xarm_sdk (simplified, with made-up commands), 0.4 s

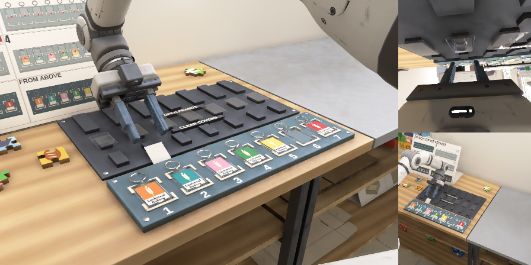R 544 143 27, -74 -29 -61, 37 -93 1, 44. Camera 0 197 317, 85 -23 -47, -24 -97 2
arm.set_servo_cartesian([544.5, 143.3, 26.6, 179.4, 52.5, 20.9])
arm.set_gripper_position(337)

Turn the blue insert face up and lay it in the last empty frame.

arm.set_servo_cartesian([540.9, 142.5, 22.9, 179.3, 52.4, 20.9])
